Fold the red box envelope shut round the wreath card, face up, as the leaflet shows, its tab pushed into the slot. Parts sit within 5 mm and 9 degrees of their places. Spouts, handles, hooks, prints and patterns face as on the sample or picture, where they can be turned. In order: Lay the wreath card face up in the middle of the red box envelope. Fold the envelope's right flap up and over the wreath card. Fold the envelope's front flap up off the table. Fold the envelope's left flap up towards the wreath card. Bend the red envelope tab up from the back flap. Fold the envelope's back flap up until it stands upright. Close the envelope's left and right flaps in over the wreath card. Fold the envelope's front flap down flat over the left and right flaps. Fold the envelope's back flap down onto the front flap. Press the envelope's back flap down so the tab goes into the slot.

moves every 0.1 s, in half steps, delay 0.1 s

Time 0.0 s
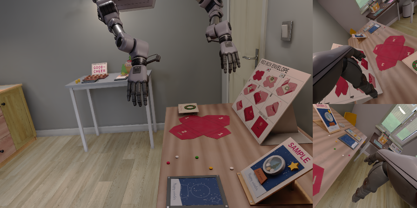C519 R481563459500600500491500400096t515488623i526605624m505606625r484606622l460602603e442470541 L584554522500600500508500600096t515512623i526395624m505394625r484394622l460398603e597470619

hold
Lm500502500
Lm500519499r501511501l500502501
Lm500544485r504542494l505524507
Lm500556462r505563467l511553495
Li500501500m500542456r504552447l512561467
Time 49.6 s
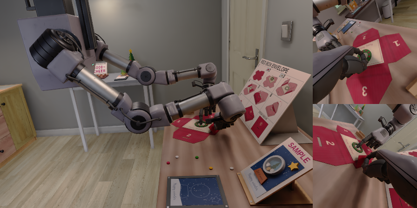C519 R559608451511597520503479598000t533578595i527611621m505540564r489538559l473536555e476568421 L551608497499600507530494595000t533422594i526390621m505460564r489463559l473464555e483550513

hold
R496504501i500499500 Li498519505
R493504501
R492504499
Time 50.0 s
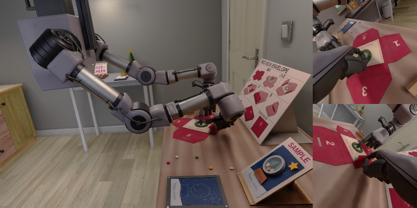C519 R559608451511597520503479598000t533578595i526611621m505540564r489538559l473536555e476568421 L551608497499600507530493595000t533422594i526390621m505460564r489463559l473464555e483550513

hold
R494504499
hold
hold
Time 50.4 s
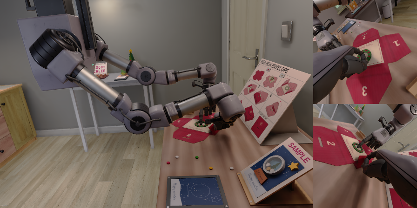C519 R558609451511597520503479598000t533578595i526610621m505540564r489538559l473536555e475569421 L551608497499600507530493595000t533422594i526390621m505460564r489463559l473464555e483550513

R512492496
R528484490
R538488480
R534506475
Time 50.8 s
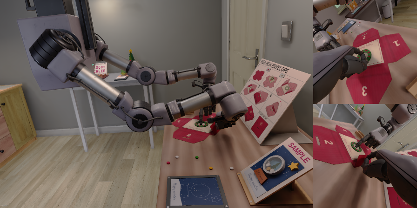C519 R563607450511597520502479598000t533578595i526610621m505540564r489538559l473536555e481564419 L551608497499600507530493595000t533422594i526390621m505460564r489463559l473464555e483550513

R520520481
R507528492
R493530501
R487524503
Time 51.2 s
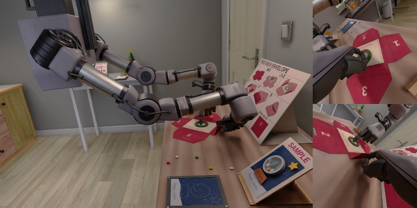C519 R567611447511597520502479598000t533578595i526610621m505540564r489538559l473536555e485560418 L551608497499600507530493595000t533422594i526390621m505460564r489463559l473464555e483550513

R487518503
R491510505
R489506506
R488504507
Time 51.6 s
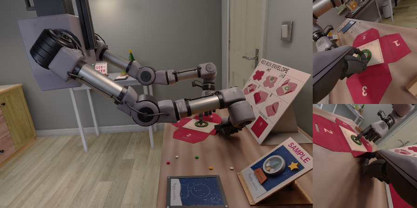C519 R565613447511597520502479598000t533578595i526610621m505540564r489538559l473536555e483561418 L551608497499600507530493595000t533422594i526390621m505460564r489463559l473464555e483550513

R487504506
R487504506
R488502504 Li498520505
R490498503i500501500
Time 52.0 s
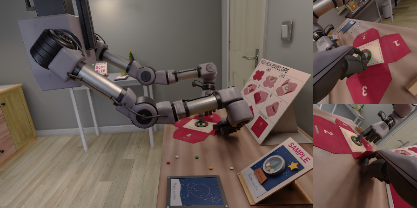C519 R564613448511597520503479598000t533578595i526609621m505540564r489538559l473536555e481563419 L551608497499600507530493595000t533422594i526390621m505460564r489463559l473464555e483550513

R490496503
R490494503i500503499
R488494504i500504499
R489492506i501505498
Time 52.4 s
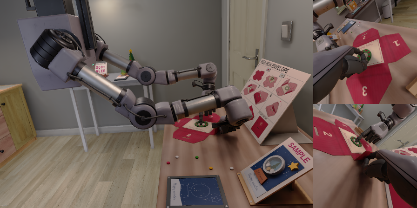C519 R564612448511597520503480598000t533578595i526607623m505540564r489538559l473536555e481564419 L551608497499600507531493595000t533422594i526390621m505460564r489463559l473464555e483550513

R488492507i501506498
R486494509
R485496510i501507497
R483498511i501507497
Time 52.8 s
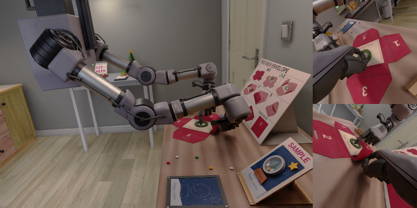C519 R563609449512597520503480598000t533578595i526607623m505540564r489538559l473536555e480565419 L551608497499600507531494595000t533422594i526390621m505460564r489463559l473464555e483550513

R482500512i501508497 Li498519505
R480502514i501508497
R483506514 L492528506
R486506511 Li498518504
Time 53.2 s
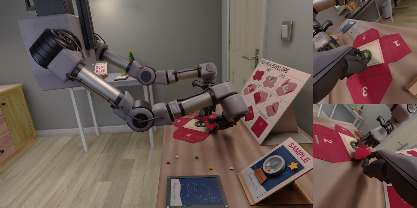C519 R561608451511597521503479598000t533578595i527613620m505540564r489538559l473536555e478567420 L551608497499600507531494595000t533422594i526391622m505460564r489463559l473464555e483550513

R488506507
R488506507
Ri500499501
R494504502
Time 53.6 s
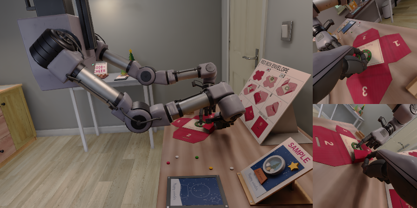C519 R559609453511597521503479598000t533578595i527616619m505540564r489538559l473536555e476568422 L551608497499600507530494595000t533422594i526390622m505460564r489463559l473464555e483550513

Ri500497501
Ri499495502 Li498518504
Ri499494502
hold
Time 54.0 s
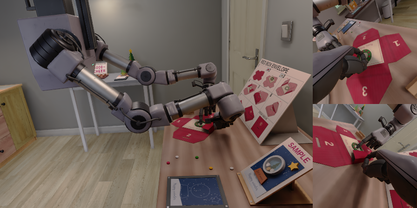C519 R559609453511597521502479598000t533578595i527615619m505540564r489538559l473536555e476568422 L551608497499600507530493595000t533422594i526390621m505460564r489463559l473464555e483550513

R499500498i499494502
R505496496i499494503
R514496489i499494503
R520498481i499494502
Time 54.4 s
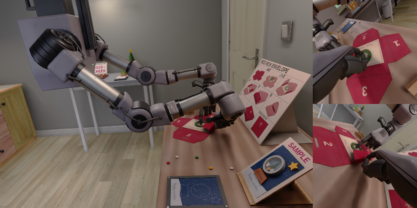C519 R561607452511597521502479598000t533578595i527611621m505540564r489538559l473536555e478567421 L551608497499600507530493595000t533422594i526390621m505460564r489463559l473464555e483550513

R521500478
R516496479500502500500
R499492470498508504500i500503499
R476492455495514507500
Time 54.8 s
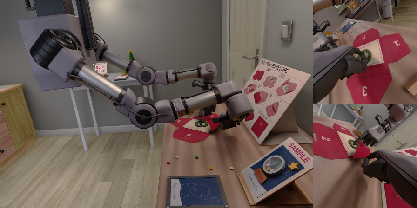C519 R564607448511597520504479598000t533578595i526606622m505540564r489538559l473536555e481563419 L551608497499600507530493595000t533422594i526390621m505460564r489463559l473464555e483550513

R445498442495522509500 Li498518505
R422500439494526512500
R411500441494528515500i500501500
R409500448494528515500
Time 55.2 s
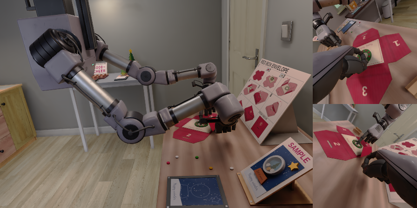C519 R553606436506599515521484597000t533578595i526609622m505540564r489538559l473536555e471573412 L551608497499600507530493595000t533422594i526390621m505460564r489463559l473464555e483550513

R406502463493522511500
R404506483495516507500
R402508500495512504500
R401508511494508502500
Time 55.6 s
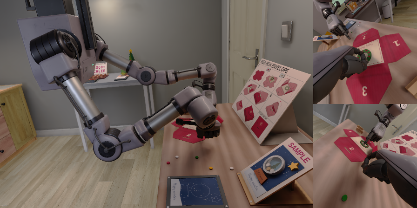C519 R533606429502599510537490593000t533578595i526610622m505540564r489538559l473536555e451583404 L551608497499600507530493595000t533422594i526390621m505460564r489463559l473464555e483550513

R400508517494506502500
R407508516494504502500
R431514510496502501500
R455518508498502501500 Li498517504
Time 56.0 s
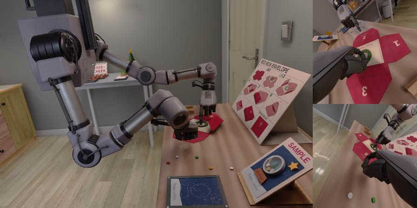C519 R514607431503600505541494591000t533578595i526610622m505540564r489538559l473536555e432589407 L551608497499600507530493595000t533422594i526390621m505460564r489463559l473464555e483550513

R477522503
R491520502
R497514500
R497506500
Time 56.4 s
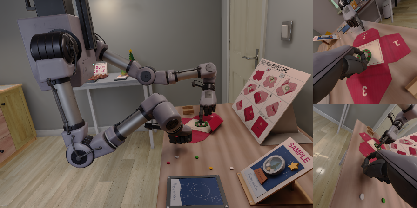C519 R510611432502600505541494591000t533578595i526611621m505540564r489538559l473536555e425590409 L551608497499600507530493595000t533422594i526390621m505460564r489463559l473464555e483550513

hold
hold
R500504503
R502502506
R503502507i500499500
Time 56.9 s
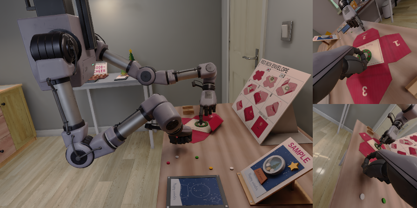C519 R510611432502600505541494591000t533578595i527611621m505540564r489538559l473536555e426590409 L551608497499600507530493595000t533422594i526390621m505460564r489463559l473464555e483550513

R502502509
R502502509
R503504507
R502504506
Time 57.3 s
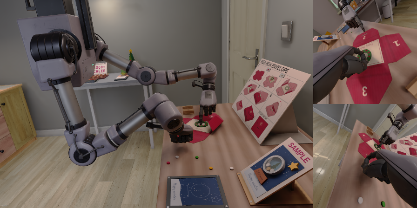C519 R511611434502600506541494591000t533578595i526607622m505540564r489538559l473536555e427590412 L551608497499600507530493595000t533422594i526391621m505460564r489463559l473464555e483550513

R501504504
R500500503i500504498 Li499516505
R498496501i501505498
R498492501i501506498 Li499515505
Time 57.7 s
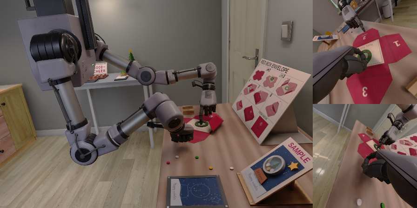C519 R512611434502600506541494591000t533578595i526606622m505540564r489538559l473536555e428590413 L551608497499600507530493595000t533422594i526391622m505460564r489463559l473464555e483550513

R498488501i501508498
R500484503i501508497 Li499515504
R501482504 Li499517504
R503478507i501509496
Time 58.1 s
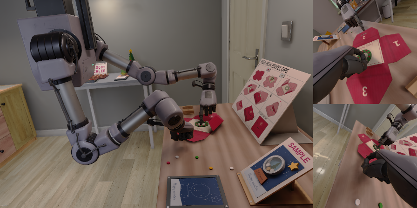C519 R512608434502600505541495591000t533578595i526606623m505540564r489538559l473536555e429590413 L551608497499600507530493595000t533422594i526391622m505460564r489463559l473464555e483550513

R505474509 Li499516504
R507470512i501510496 Li499514503
R510470515 Li499514503
R514472517503498500500i501511496 Li499513503
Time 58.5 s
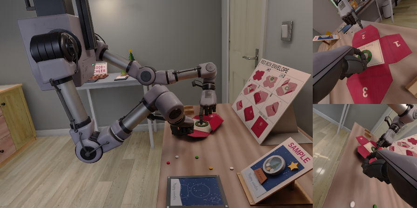C519 R513603436502600505541495591000t533578595i526607622m505540564r489538559l473536555e432589415 L551608497499600507530493595000t533422594i526393623m505460564r489463559l473464555e483550513

R517478517506494501500 Li499511502
R510488512506496501500 Li499509502
hold
Li499508502
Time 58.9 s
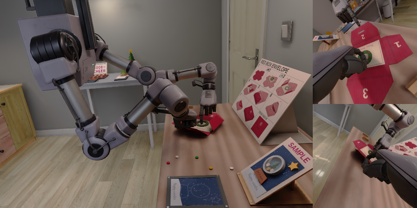C519 R516598438502600508538492592000t533578595i527612620m505540564r489538559l473536555e437588416 L551608497499600507530493595000t533422594i526394622m505460564r489463559l473464555e483550513

Ri500496502 Li499508503
Ri499493503 Li499508503
Li499508503
Li499507502
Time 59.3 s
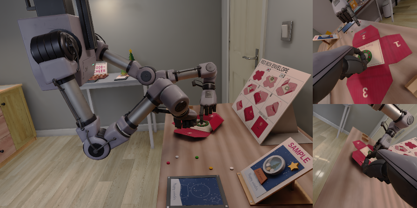C519 R516598439502600508538492592000t533578595i527614620m505540564r489538559l473536555e437588417 L551608497499600508530493595000t533422594i526392622m505460564r489463559l473464555e483550513

R495502497
hold
Li500506502
hold
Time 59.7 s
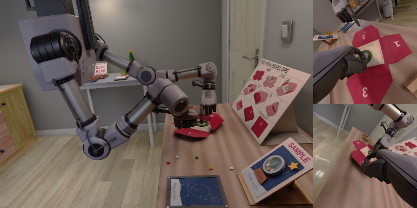C519 R516598439502600508538492592000t533578595i527611621m505540564r489538559l473536555e437588417 L551608497499600508530493595000t533422594i526392622m505460564r489463559l473464555e483550513

hold
hold
Li499507503
R491504495
